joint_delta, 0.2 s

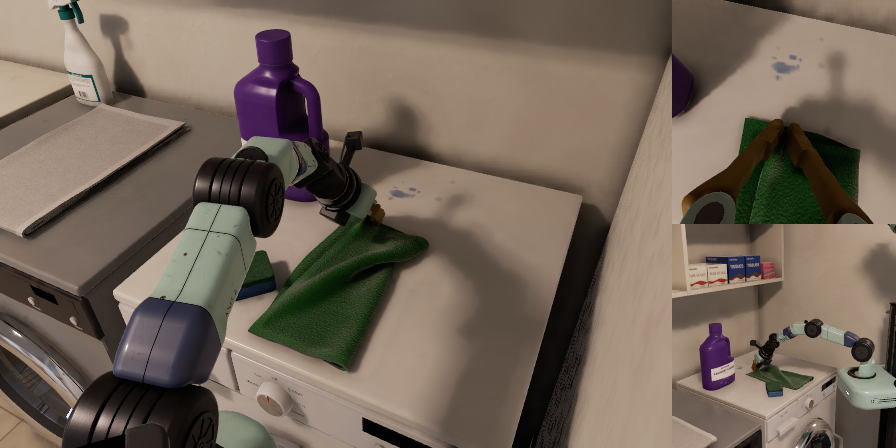R joints 32 63 57 -37 27 52, 477 -332 31, 36 -54 -76, -83 -56 1, 4. Torso joints 696. Camera -193 -84 567, 76 -21 -61, -30 -95 -4

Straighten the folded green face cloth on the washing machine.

R496442535499529480496
